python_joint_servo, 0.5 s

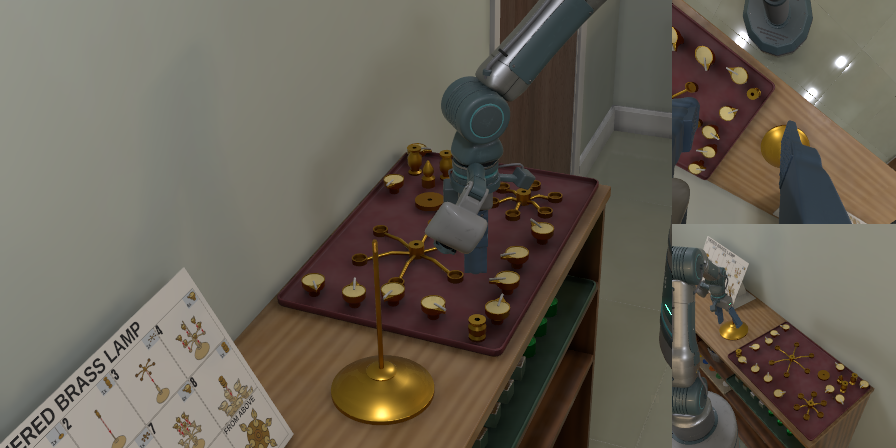R joints -23 24 109 0 46 23, 493 199 1054, 0 0 -100, 0 100 0, 90. Torso joints 253. Base. Camera 515 1593 1961, 11 -85 -51, -99 -9 -6
arm.servo_j([-0.407, 0.422, 1.909, -0.002, 0.811, 0.408])
arm.gripper.move(0.090)
torso.move(0.253)
base.move(0.000, 0.000, 0.000)

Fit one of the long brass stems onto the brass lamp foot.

arm.servo_j([-0.407, 0.421, 1.907, -0.002, 0.814, 0.408])
torso.move(0.200)
